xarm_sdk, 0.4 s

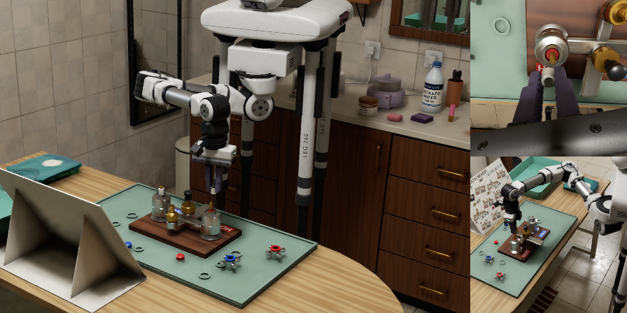R 694 41 181, 0 1 -100, 3 -100 -1, 15. Base. Camera 2271 661 935, -88 -31 -36, -35 94 3
arm.set_servo_cartesian([694.5, 40.7, 180.8, -179.7, -0.1, 1.6])
arm.set_gripper_position(113)
base.move(0.0, 0.0, 0.0)

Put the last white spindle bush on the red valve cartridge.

arm.set_servo_cartesian([696.6, 35.5, 165.3, -180.0, 0.0, 1.6])
arm.set_gripper_position(52)
